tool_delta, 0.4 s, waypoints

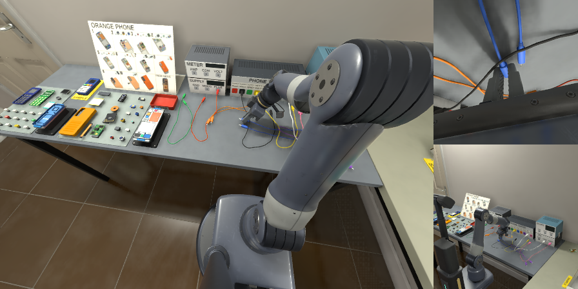R 134 506 466, -40 91 13, -32 -1 -95, 10. Base. Camera 1355, 0 84 54, 100 0 0

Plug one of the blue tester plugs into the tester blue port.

R501474446514500530490
